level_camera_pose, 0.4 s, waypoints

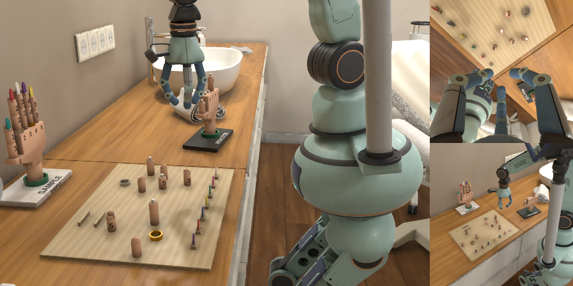R -71 268 975, 0 100 0, -21 0 98, 34, tips 0 -25 146, 22 12 146, -21 12 146. Base. Camera 482, 0 36 93, 100 1 0
R482567494500600500479500598034t500500500i500500500m500500500 B500500500

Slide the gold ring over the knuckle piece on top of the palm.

R475580457500600500480500598034m501499500
